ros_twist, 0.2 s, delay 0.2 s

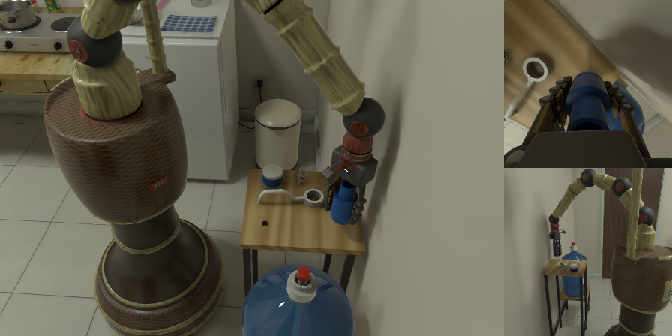R 649 272 84, 0 -1 -100, 100 -2 0, 57. Base. Camera 1001 -329 853, -55 48 -69, 66 75 -1

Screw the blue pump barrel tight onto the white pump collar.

twist: {linear: {x: -0.008, y: -0.003, z: 0.005}, angular: {x: 0.00, y: 0.00, z: 0.00}}
gripper: {position: 0.053}
cmd_vel: {linear: {x: 0.000, y: 0.000}, angular: {z: 0.00}}
